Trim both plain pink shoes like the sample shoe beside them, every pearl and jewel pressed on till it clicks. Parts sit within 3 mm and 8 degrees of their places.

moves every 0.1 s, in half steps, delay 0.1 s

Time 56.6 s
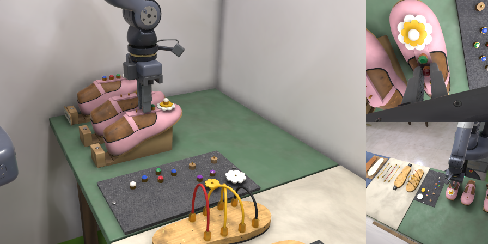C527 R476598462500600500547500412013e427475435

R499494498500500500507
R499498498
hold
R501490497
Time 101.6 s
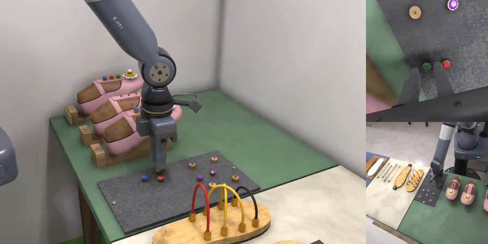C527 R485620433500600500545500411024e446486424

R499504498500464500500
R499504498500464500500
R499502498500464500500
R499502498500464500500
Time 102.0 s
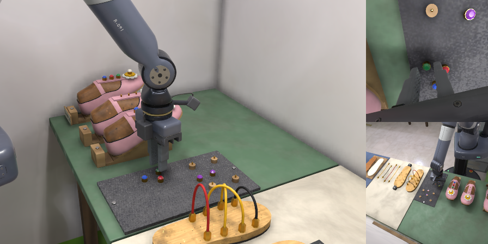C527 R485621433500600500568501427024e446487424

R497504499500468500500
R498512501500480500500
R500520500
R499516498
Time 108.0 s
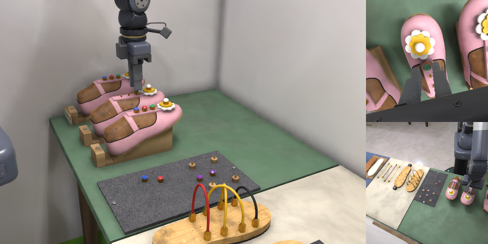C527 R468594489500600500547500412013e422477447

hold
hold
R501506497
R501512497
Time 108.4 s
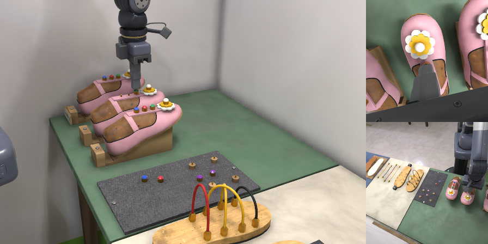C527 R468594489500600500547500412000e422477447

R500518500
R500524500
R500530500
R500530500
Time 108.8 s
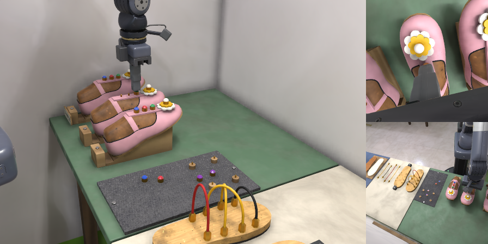C527 R468596489500600500547500412000e423478448

R500518500
R500502500500500500520
R500496500
R500494500
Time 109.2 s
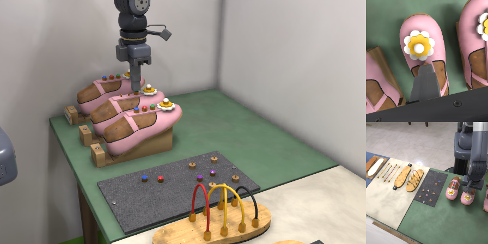C527 R468596489500600500547500412007e423478447

R499492498
R499496498
R499508498
R499518498
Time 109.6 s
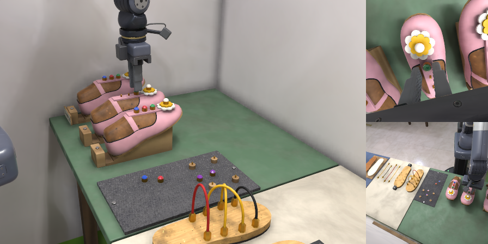C527 R468595489500600500547500412020e423478447

R499516498
R500508500
hold
hold
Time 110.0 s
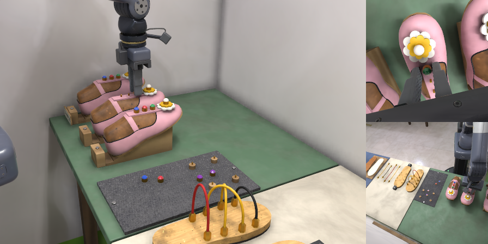C527 R468598489500600500547500412020e424479448

R501500497500500500480
hold
hold
R499498498
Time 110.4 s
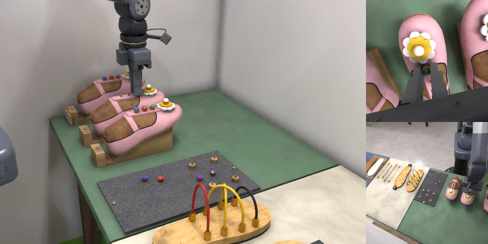C527 R468598489500600500547500412014e424479448

hold
R499496498
R499494498
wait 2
R499494498500500500510
R499494498500500500507
hold
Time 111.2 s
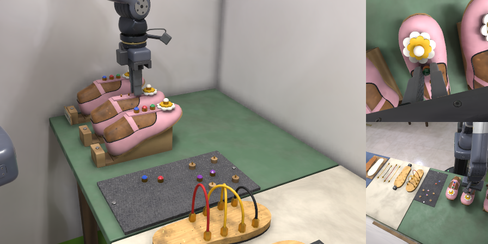C527 R468598489500600500547500412013e424479448

hold
R500488493
R503466486
R509456463
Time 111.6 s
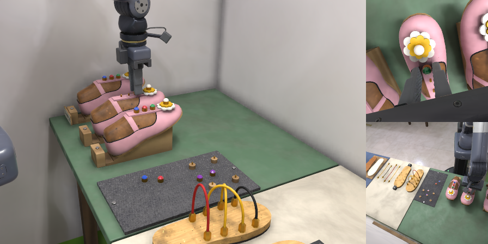C527 R468596488500600500547500412020e422477446

R520460429
R528474402500500500504
R530486393
R530500393
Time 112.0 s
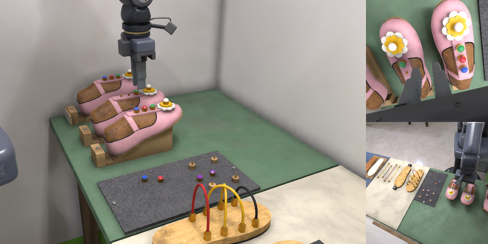C527 R473588472500600500547500412024e421472435

R531512395
R531520395
R530530398
R529542403
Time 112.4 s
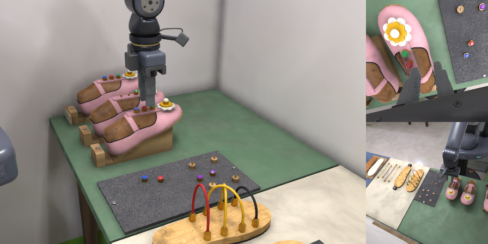C527 R479591451500600501547501412024e424471428

R527554407
R523570419
R518584437
R513584458
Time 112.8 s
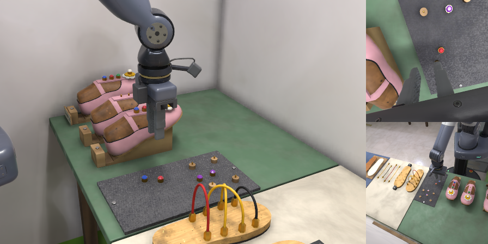C527 R485605430500600501547501412024e438479420

R508572476
R502548489
R499520498
R498502501
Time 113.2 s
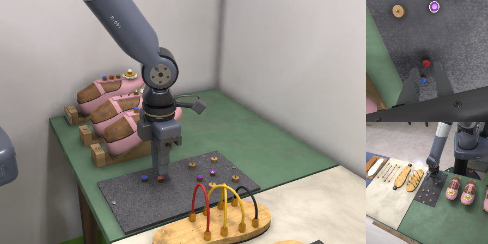C527 R486618425500600501547501412024e445485419

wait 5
R500500500
hold
hold
hold
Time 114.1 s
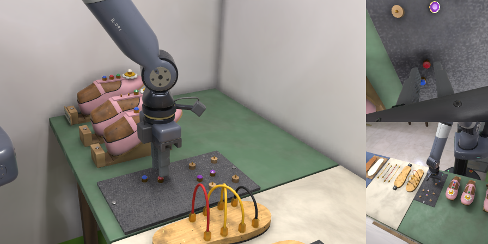C527 R487619425500600501547500412024e446486419

R498508501
R498518501
R500524500
R500524500
R500516500
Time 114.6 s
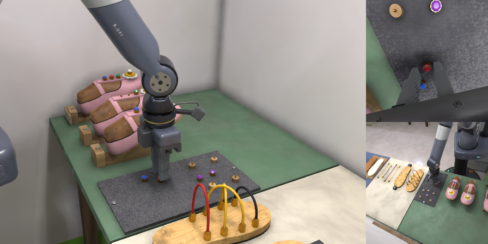C527 R487623426500600501547500412024e449489420

R500508500
hold
hold
R497498499498498501476
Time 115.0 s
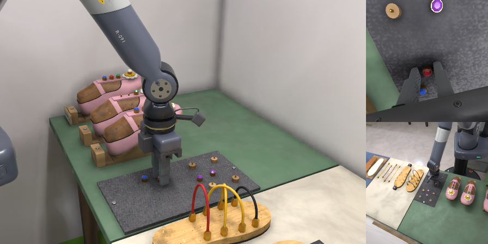C527 R487625426500600501547500412024e450490420

hold
R500498500500500500500
hold
R499500498
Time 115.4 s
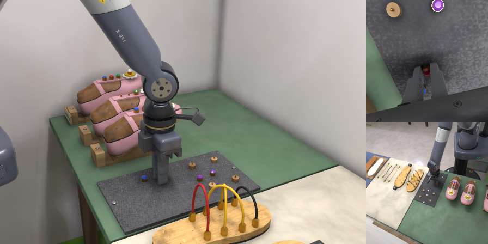C527 R487625426500600500547500412013e450490420

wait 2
R497498499
R497492499
R498472501
R498448504
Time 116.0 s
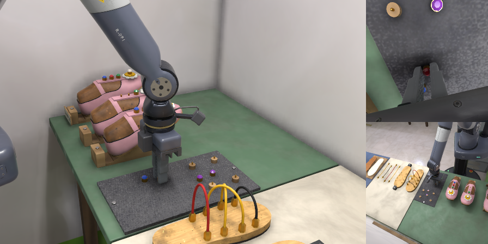C527 R487622426500600500547500412013e448488420

R493422514
R487408531
R477410552
R472422569
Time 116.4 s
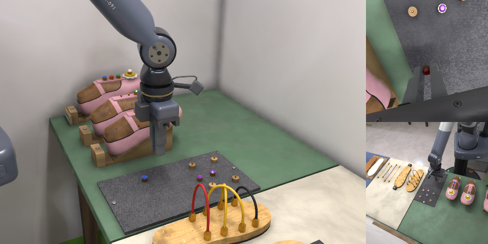C527 R484604432500600500547500412013e435477422

R467438583
R462452591
R463464595
R462472598
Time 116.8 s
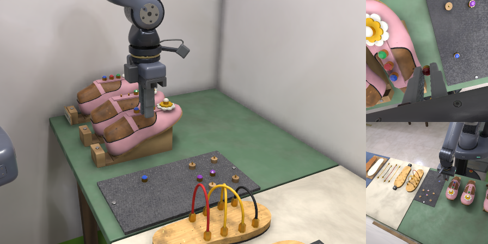C527 R476593452500600499547499412013e424472429

R460480602503500501500
R460488602
R462500601
R463510595
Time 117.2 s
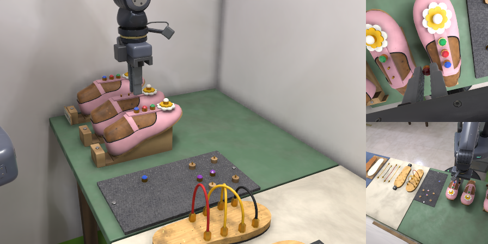C527 R468590475500600500547500412013e419472438

R470520573
R481528547
R492520520
hold
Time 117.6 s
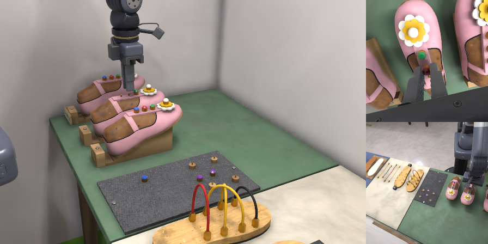C527 R463595486500600500547500412013e419475445

hold
hold
R499500498
hold
hold
R501500497
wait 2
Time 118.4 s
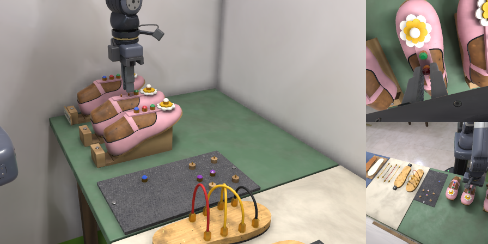C527 R463595486500600500547500412013e420475446

hold
R499502498
R499506498
R499510498
R499510498
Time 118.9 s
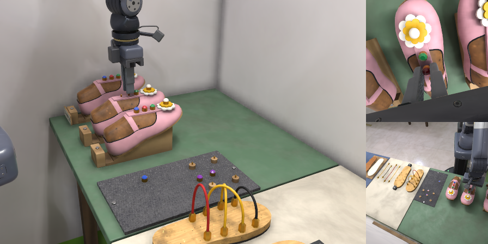C527 R463597486500600500547500412013e421476446

R499508498
R502508499
hold
hold
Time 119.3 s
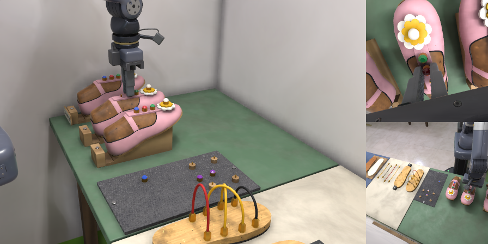C527 R463598486500600500547500412013e421477447

R499504498500500500510
R499504498500500500507
hold
hold
R499496498
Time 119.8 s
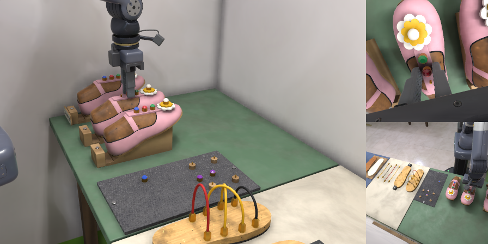C527 R463598486500600500547500412020e421477447

R499484498
R499474498
R500478500
R500488500
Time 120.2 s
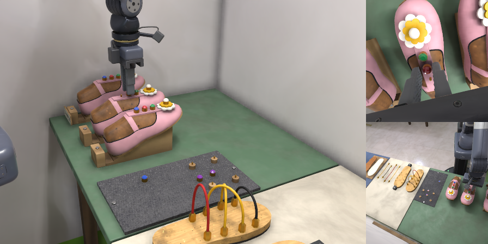C527 R463595486500600500547500412020e420475445

hold
R501498497
R501500497500500500480
hold
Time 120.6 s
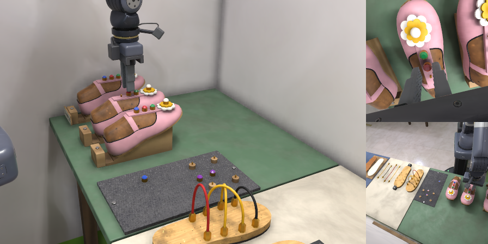C527 R463594486500600500547500412020e420475445

hold
R499498498
R499500498
R499506498
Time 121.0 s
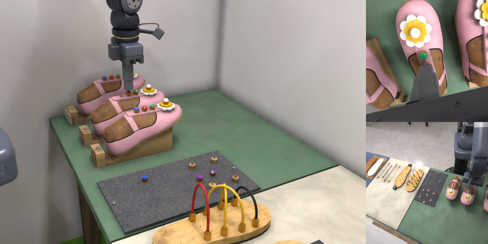C527 R463594486500600500547500412000e420475445

R499512498
R499516498
R499522498
R499528498
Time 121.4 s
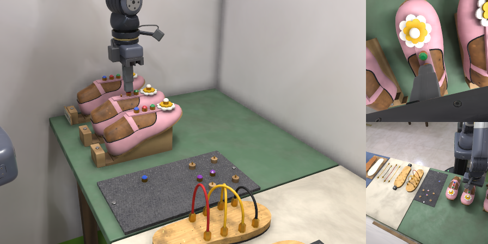C527 R463595486500600500547500412000e420476446

R499530498
R499516498
R499502498498500501520
R499496498
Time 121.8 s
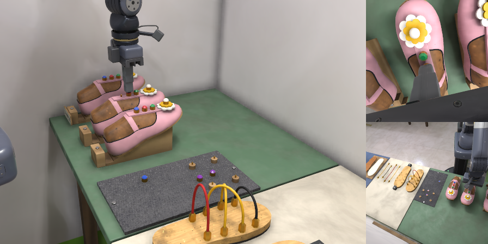C527 R463596486500600500547500412000e420476446

R499492498
hold
hold
R500508500
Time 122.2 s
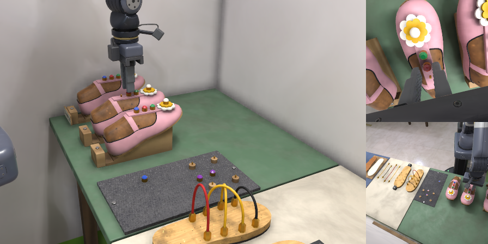C527 R463595486500600500547500412020e420475446

R499520498
R501516497
R501506497
hold
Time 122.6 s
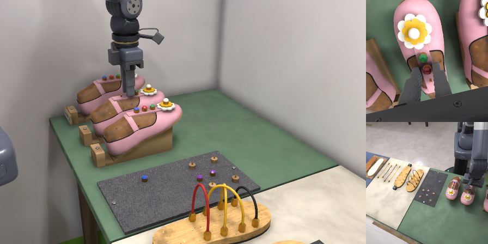C527 R463598486500600500547500412020e421477447

hold
R499500498500500500480
hold
hold
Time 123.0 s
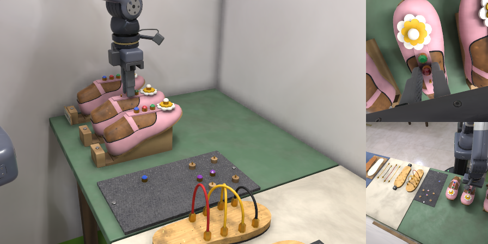C527 R463598486500600500547500412014e421477447

hold
hold
R499496498
hold
R499494498
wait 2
R499494498502500499510
R499494498502500499508
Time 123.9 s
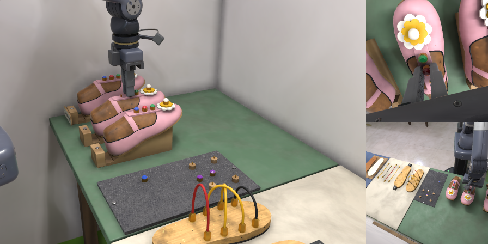C527 R463598486500600500547500412013e421477447

hold
hold
R501490494
R504470488
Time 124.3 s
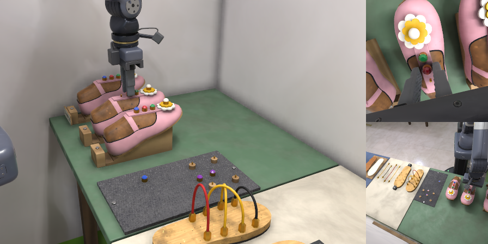C527 R463597486500600500547500412021e421476446

R507460464
R515466429
R521478406498500501503
R523492398
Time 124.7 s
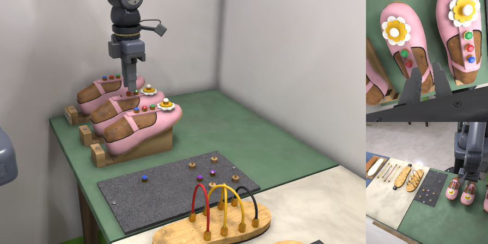C527 R466590473500600500548500412023e418471437

R525504397
R526512398
R525520401
R523530402
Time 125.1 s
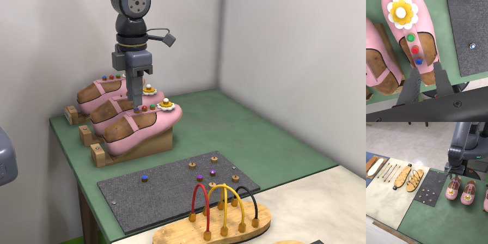C527 R472592451500600500548500412024e421470428

R521542406
R521554413
R516568424
R513578441
